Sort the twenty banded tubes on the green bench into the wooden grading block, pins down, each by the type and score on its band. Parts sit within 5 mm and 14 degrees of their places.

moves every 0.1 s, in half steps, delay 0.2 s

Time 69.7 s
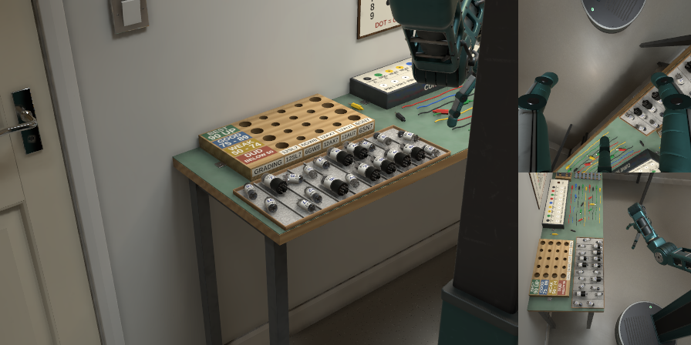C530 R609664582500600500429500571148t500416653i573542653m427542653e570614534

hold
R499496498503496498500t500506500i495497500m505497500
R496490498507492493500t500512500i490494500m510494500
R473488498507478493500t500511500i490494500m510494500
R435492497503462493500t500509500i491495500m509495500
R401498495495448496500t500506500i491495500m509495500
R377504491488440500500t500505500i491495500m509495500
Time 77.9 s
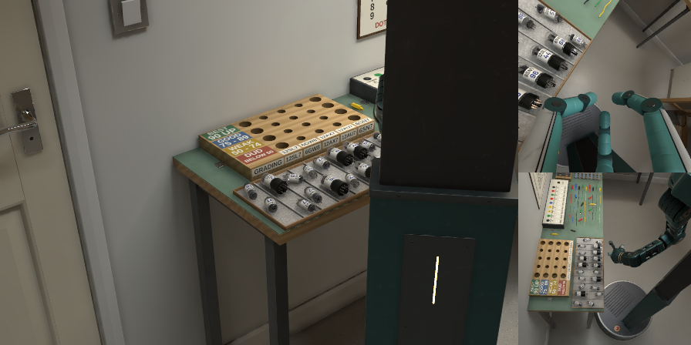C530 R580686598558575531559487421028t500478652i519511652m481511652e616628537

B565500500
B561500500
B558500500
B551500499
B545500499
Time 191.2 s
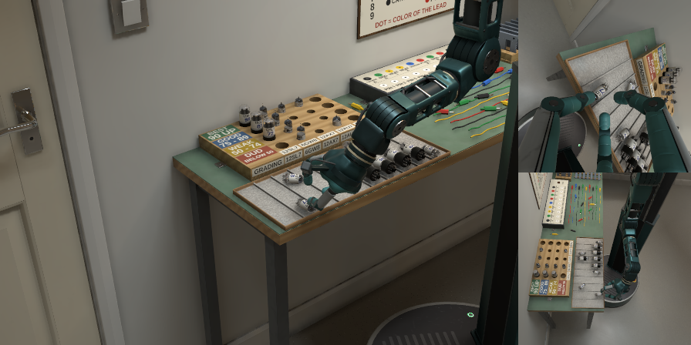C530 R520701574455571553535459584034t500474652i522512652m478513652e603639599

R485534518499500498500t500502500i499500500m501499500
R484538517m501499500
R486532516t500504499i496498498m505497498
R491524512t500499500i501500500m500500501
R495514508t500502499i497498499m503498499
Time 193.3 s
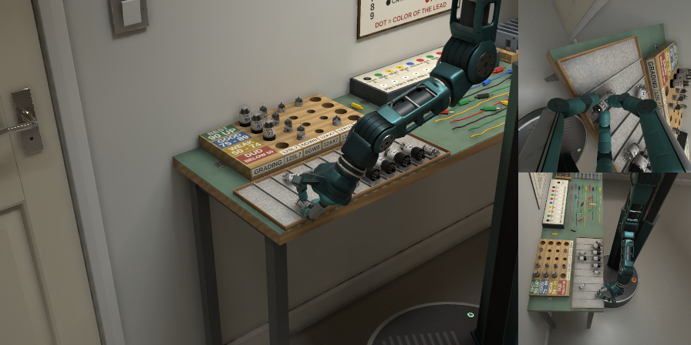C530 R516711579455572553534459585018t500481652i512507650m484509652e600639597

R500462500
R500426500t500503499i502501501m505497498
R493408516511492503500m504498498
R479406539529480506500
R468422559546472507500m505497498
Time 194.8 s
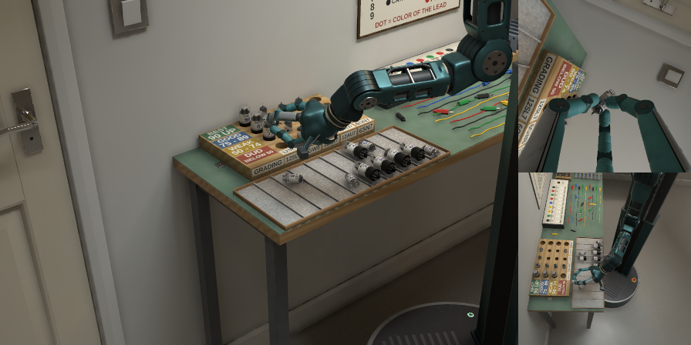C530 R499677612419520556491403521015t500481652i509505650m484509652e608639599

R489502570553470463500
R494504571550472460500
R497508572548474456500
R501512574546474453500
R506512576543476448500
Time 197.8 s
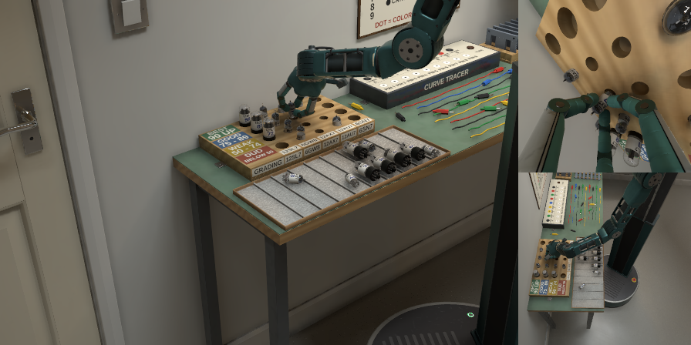C530 R513701681471586542455527415017t500481653i511507651m484509652e576635610

R499506498491500494500
R500506500475500482500
R499506503471500480500
R497506502476500484500
R499506503479500485500
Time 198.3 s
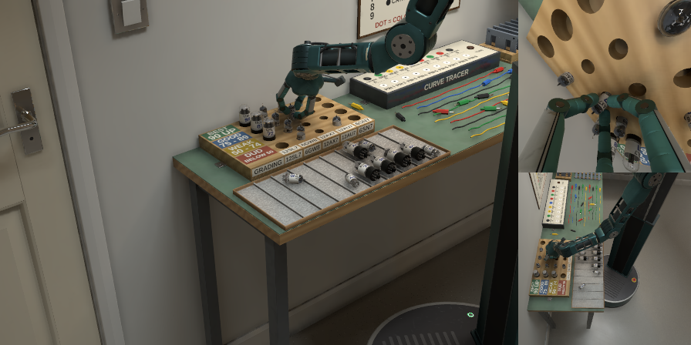C530 R513703680478592533457521412017t500481653i511507651m484509652e573633613

R499504503475500482500
R499506503476500484500
R497504507
R497504507t500505498i499499499m505498498
R496502505500500500500m506497498
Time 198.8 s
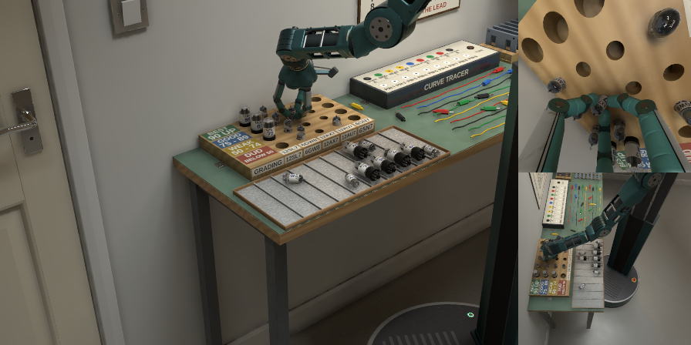C530 R513704680491599514459509409017t500481653i511507651m485509652e563627621

R497502499t500506498i498499499
R501500495i498499499m506497497
R505500492m507496497
R507500489t500505498i500500501m506497497
R507500489t500503498i502501501m504498498
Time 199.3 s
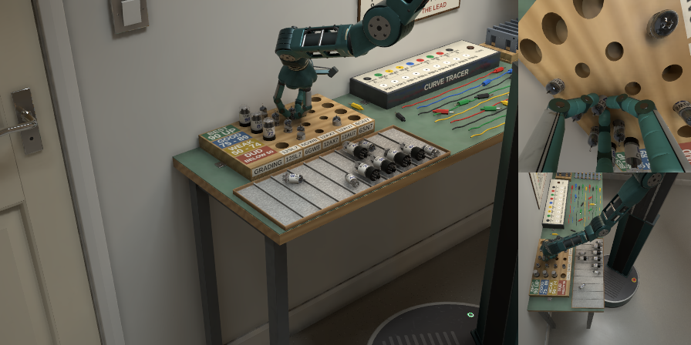C530 R513704680492599513459509409015t500481653i510506649m484509652e562626622

hold
hold
Rt500504499
hold
Rt500502499m502499499
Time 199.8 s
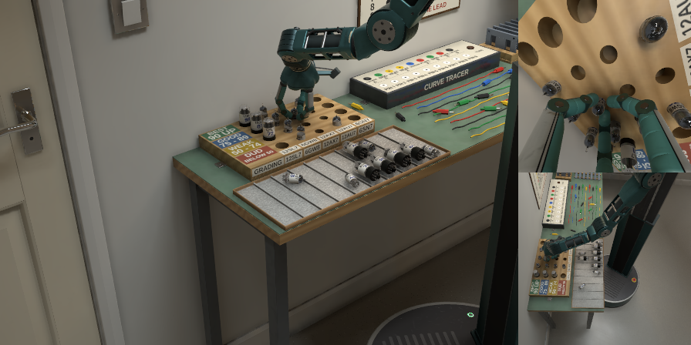C530 R514704678491599514459509409017t500481652i511506650m484509652e564628620

Rt500500499m499500500
Rt500499500i501501500
Rt500498500i502501500m499501500
Rt500497500i503502500m498501500
Rt500496500i503502500m497502500
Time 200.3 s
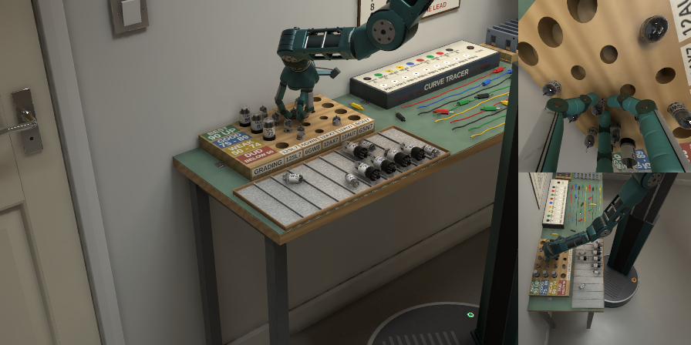C530 R514704679491599514459509409019t500480652i512507650m483510652e564628620

Ri506504501m496502500
Ri507504502
hold
hold
R500496500i502501501
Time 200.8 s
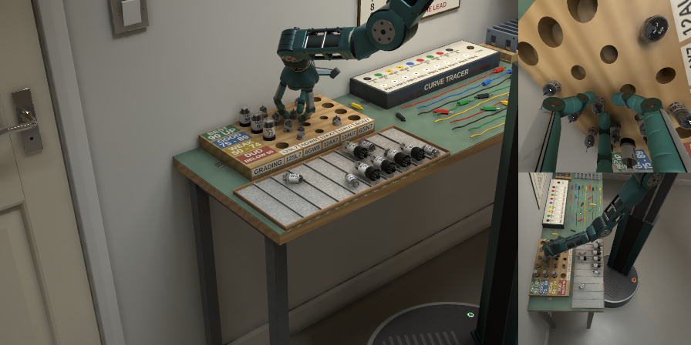C530 R514704679491599514459509409031t500475653i519511652m479512652e564628620

R500488500
R504472495497508502500
R512454488491520505500
R524454481487536510500
R533468473482552516500
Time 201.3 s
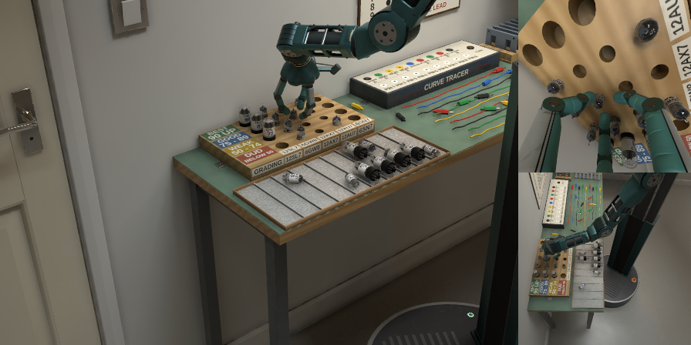C530 R514701678491599513457508410033t500475653i521512653m479512652e565629619

R538484470478562518500
R538492470476564519500
R540496469476564519500
R538498470476564519500
R538502470475564517500
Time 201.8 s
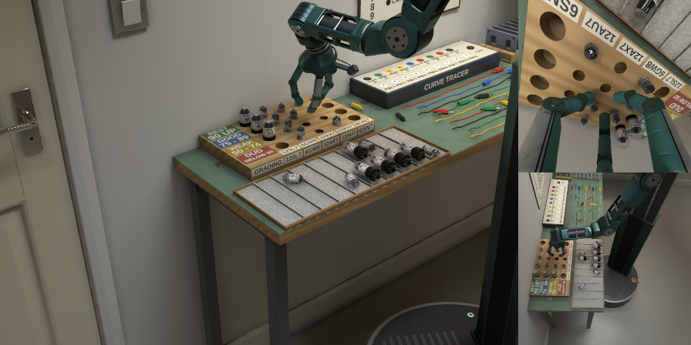C530 R523694670479598502418484445033t500475653i521512653m478512652e572632618

R540504469475562517500
R540504469478562521500
R541504471481562523500
R541504471481562523500
R540504469482562525500
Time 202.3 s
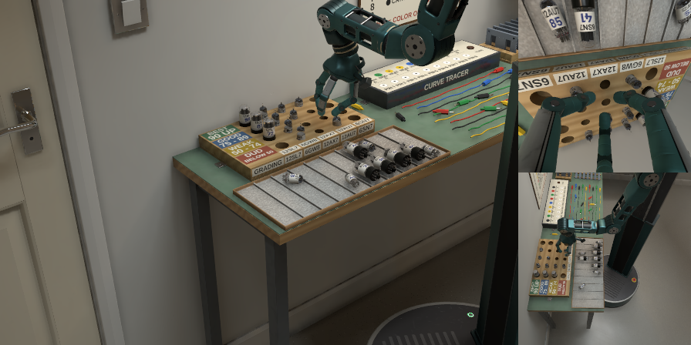C530 R533694662461592500408461504033t500475653i521512653m478512652e582635615

R541506471481562523500
R541506471478562521500
R539504472475562520500
R540506473474562518500
R540506473471560518500
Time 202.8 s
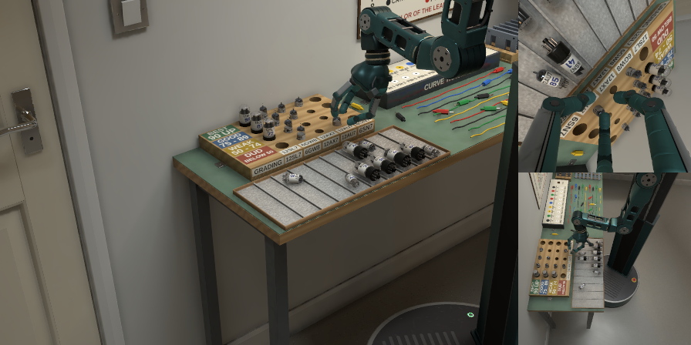C530 R544695655446584511436451560033t500475653i521512653m478512652e596639603

R542506472471560518500
R543508471474560518500
R543510471476562519500
R542510470478562518500
R541512471478560518500
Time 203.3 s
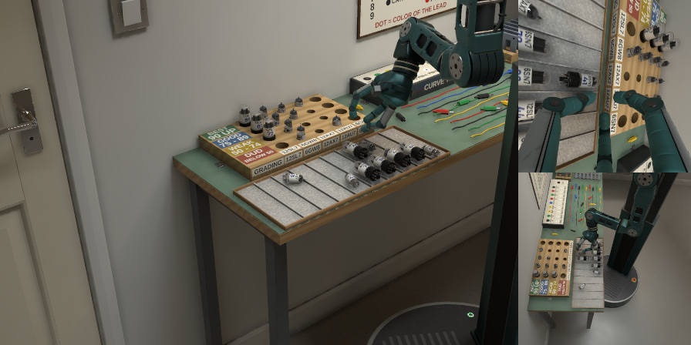C530 R555697648442578523489465593033t500475653i521512653m478512652e601639589

R531514479483546515500
R518516487491526508500
R507512496497510502500
R502506499
hold
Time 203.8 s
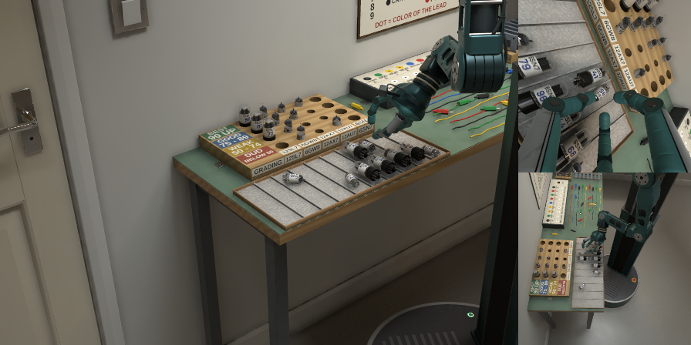C530 R563700642444576534530480593033t500475653i521512653m478512652e599637575

hold
R498502501t500501500i499499500
R491516505t500503499i496498499m503498499
R486532511t500506498i492496497m507496497
R482540513t500501500i500500499m501499500
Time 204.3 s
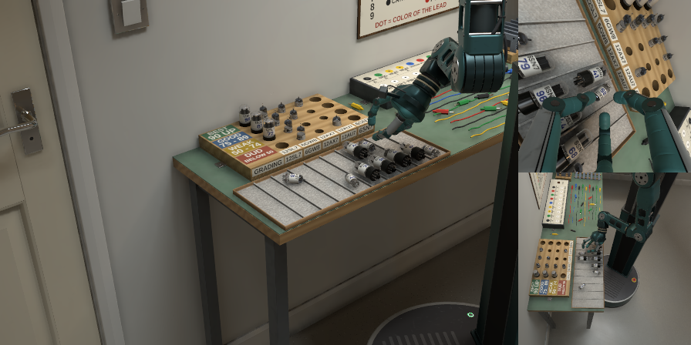C530 R563700642444576534531480593033t500475653i521512653m478512652e599636575

R484536512t500498501i502501501
R486528508
R491520505i502501501
R497512502
hold
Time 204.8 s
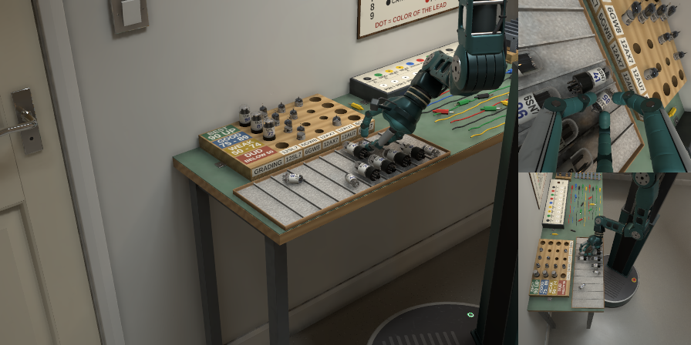C530 R559710645444576534531480593029t500477652i519511652m481511652e600638581

hold
R499504498t500503500i497499500m501500501
R499506498t500505500i496497500m503498501
R499508498t500505500
Rt500501499i498499499m501499499
R499506503499502498500t500504498i495497497m506497497
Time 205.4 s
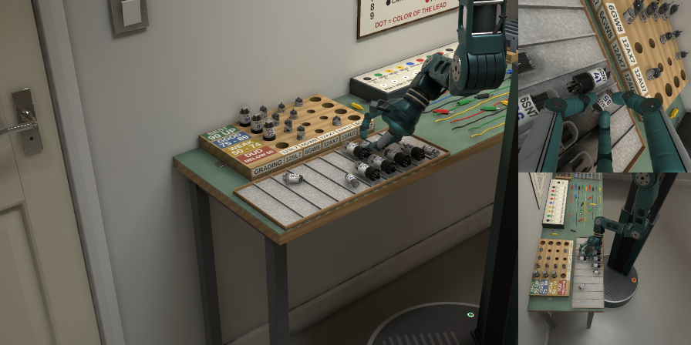C530 R559711645444576534530480593025t500479653i518510653m482510652e600638581

Ri495497497m506496496
R501498502t500505498i495497498
R502484503502498496500
R504460507507486489500i499500500m504498499
R509440511515474479500t500503499i502501501m502499499
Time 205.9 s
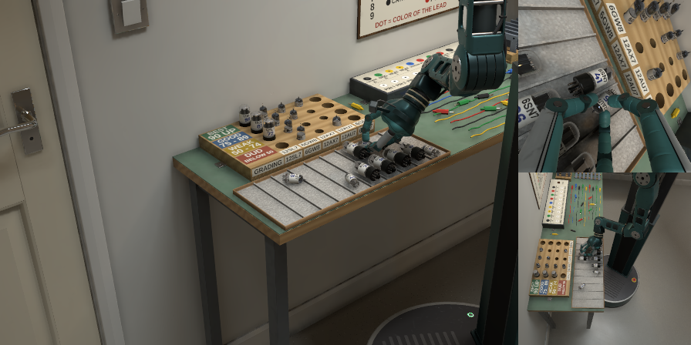C530 R559711645445576534531481593019t500480652i512507650m484509651e600638581

R512446520522460470500
R513462529525450464500i502501501m503498499
R510476536528444462500m504498499
R506482541528442462500t500504499i499500500m505497499
R503488543528442462500t500505499i498499499m506497498
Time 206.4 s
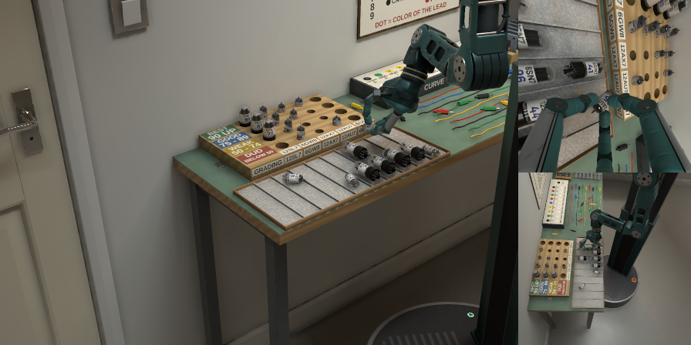C530 R561700649451581532505466594020t500480652i512507650m483510652e602638584

R499490545527442463500t500506498m507496497
R493492546527442463500i498499499
R486492551528442464500
R480494552526440466500
R473494552526440466500
